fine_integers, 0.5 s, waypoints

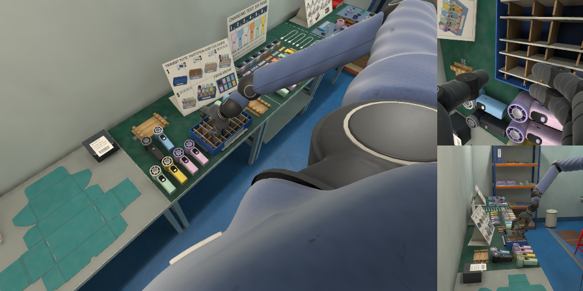R 634 -429 944, 55 5 -84, -83 -8 -55, 56, tips 0 -40 176, 15 38 178, -15 38 178. Base. Camera 108 -56 1720, 43 -35 -83, -64 -77 0
63409,-42874,94353,-19718,17895,-5364,5570,0,-3995,17636,1517,3821,17809,-1517,3828,17812,0,0,0

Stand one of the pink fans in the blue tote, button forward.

64086,-33099,92965,-23429,21293,307,5594,0,-4002,17638,1517,3824,17806,-1517,3881,17812,-5,-6,-7
